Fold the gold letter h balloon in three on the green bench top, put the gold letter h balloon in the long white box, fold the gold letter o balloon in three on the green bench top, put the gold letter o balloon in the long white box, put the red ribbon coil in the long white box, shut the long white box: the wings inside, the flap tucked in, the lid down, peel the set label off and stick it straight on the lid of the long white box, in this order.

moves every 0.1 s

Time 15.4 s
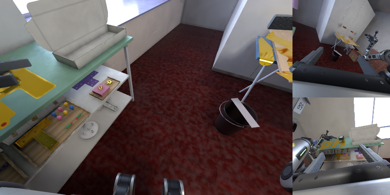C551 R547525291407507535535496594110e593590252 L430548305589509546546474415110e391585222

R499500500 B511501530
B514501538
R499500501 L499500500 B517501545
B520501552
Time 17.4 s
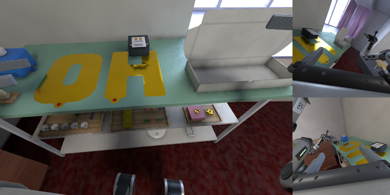C551 R546525291407507535535496594110e594590249 L430548305589509546546474415110e391585223

B515501540
R501500499 L501500500 B512500532
B509500524
B506500516
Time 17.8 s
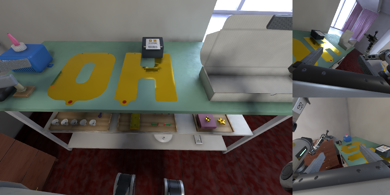C551 R547525291407507535535496594110e593590251 L430548305589509546546474415110e391585222

L501500501
hold
R501500499 L500499500
hold
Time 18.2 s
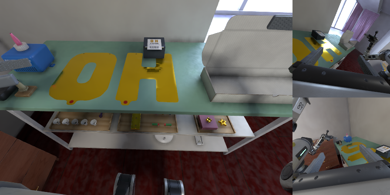C551 R547525291407507535535496594110e593590252 L430548305589509546546474415110e391585222

hold
hold
R492513518500504500489 L510509510500501503493
R484526537499508500478 L520518520500502506487
R482530543499509500500 L523520524500503508500
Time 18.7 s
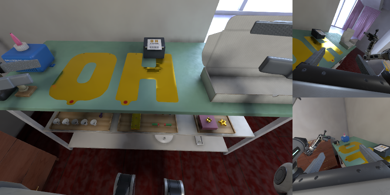C550 R544529296408507539539496592110e589594251 L433550308589511544546475415097e390584225

R482530542500510500467 L523520524500503508493
R482531542500510500500 L522521524500502508500
R482531543499510500460e475512496 L522521524500502508494
R483530543499510500480e474510499 L523520524500502508500
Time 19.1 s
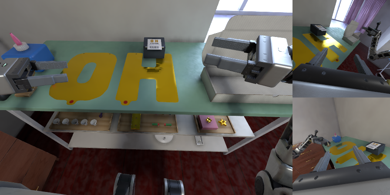C551 R536544318416507553553498585070e578600248 L445560320589523540544481412084e385580234

R482530542499510499485e475508499 L522520524500502507493
R482531542499511499500e476507500 L522520524500502507500
R483531542499511500489e475506501 L522520524501502508493
R483531542499510500500e475504503 L522520524501502508500
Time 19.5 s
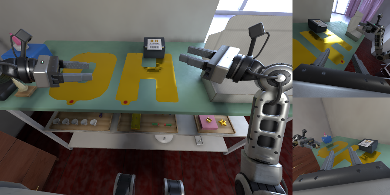C551 R528557336425508565565499576044e567603249 L455569330587533537543487411070e382575247

R482530542500510500489e475502505 L522520524500502508494
R482530542500510500500e474500506 L522521524500502508500
R483531542499510500489e474498508 L522520524500502507493
R483530542499510499500e475497511 L522520524500502507500
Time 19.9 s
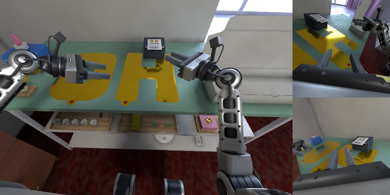C551 R521571355435509575575500566022e557603252 L465578341584543534541492409057e386576261

R483530542499510499489e475495513 L522520524500502508494
R483530542499510500500 L522520524500502508500
R483530541500510500489 L522520524500502508493
R483530541500510500500 L522520524500502508500
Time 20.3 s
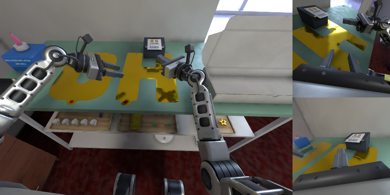C551 R513584374446510584584500554000e547600259 L475587351579553531538497407044e396579275

R484528539499510500500 L521518522501502507500
R490517524 L513511513501501504500
R497506507500502499500
hold
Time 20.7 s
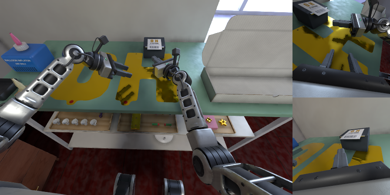C551 R509592384453510588588500547000e543595264 L481592357576557529536500407044e403579281

L499500500
R500500504 L499503500
R501500518 L499515500
R502501531 L499527501
